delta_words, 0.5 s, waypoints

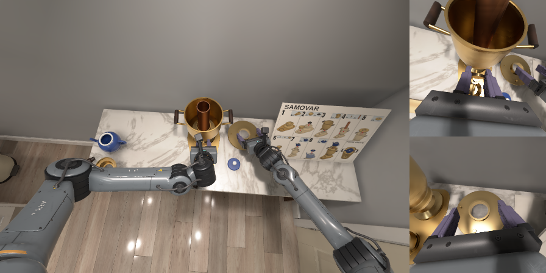R 206 834 334, -21 62 75, 96 0 27, 88. L -5 741 257, -1 71 71, 100 1 1, 30. Base. Head 5 69. Camera 917, 0 93 36, 100 0 0

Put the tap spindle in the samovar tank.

R right 0 L down 7 away 1 tipright 1 close 30 B500500500 E500500
